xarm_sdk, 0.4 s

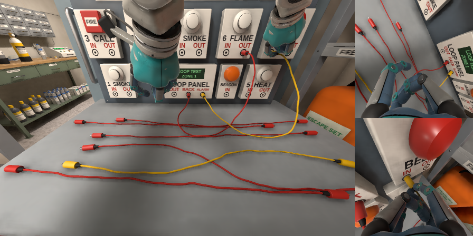R 616 -331 227, 62 -53 -59, -79 -38 -48, 0, tips 0 24 80, 7 0 125, 0 -5 96, -8 0 125. L 440 56 149, 60 21 -77, 72 27 64, 0, tips 0 -24 80, 16 0 123, 0 5 96, -17 0 124. Base. Head 0 32. Camera 166 0 245, 85 0 -53, 0 -100 0
right.set_servo_cartesian([616.2, -330.8, 226.5, -140.4, -40.5, -92.4])
right.set_gripper_position(0)
right.move_thumb(0.0, 23.8, 79.6)
right.move_index(7.2, 0.0, 124.6)
right.move_middle(0.0, -5.1, 96.5)
right.move_ring(-8.3, 0.0, 125.1)
left.set_servo_cartesian([439.7, 55.9, 148.8, 140.6, 0.6, 110.0])
left.set_gripper_position(0)
left.move_thumb(0.0, -23.9, 79.5)
left.move_index(16.4, 0.0, 122.8)
left.move_middle(0.0, 5.2, 95.8)
left.move_ring(-16.6, 0.0, 123.7)
base.move(0.0, 0.0, 0.0)
head.move(0.0, 31.9)

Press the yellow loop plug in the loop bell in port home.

right.set_servo_cartesian([616.9, -331.7, 226.0, -140.4, -40.5, -92.5])
right.move_thumb(0.0, 22.8, 83.6)
right.move_index(15.0, 0.0, 124.7)
right.move_middle(0.0, -11.3, 86.6)
right.move_ring(-16.6, 0.0, 125.2)
left.set_servo_cartesian([439.9, 55.7, 148.7, 140.6, 0.6, 110.0])
left.move_thumb(0.0, -22.9, 83.6)
left.move_middle(0.0, 11.8, 86.0)
left.move_ring(-16.7, 0.0, 123.7)
base.move(-0.2, 0.0, 0.0)
